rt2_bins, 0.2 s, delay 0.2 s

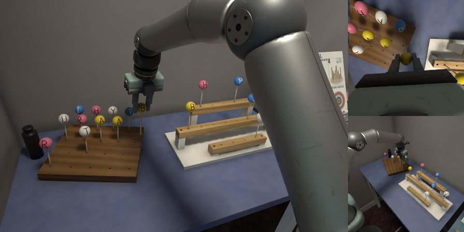R 671 106 174, 15 7 -99, 11 -99 -5, 32. Base. Camera 45 266 543, 78 -35 -52, -37 -93 6

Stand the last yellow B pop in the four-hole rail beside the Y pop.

0 109 96 139 128 129 125 184 128 128 128
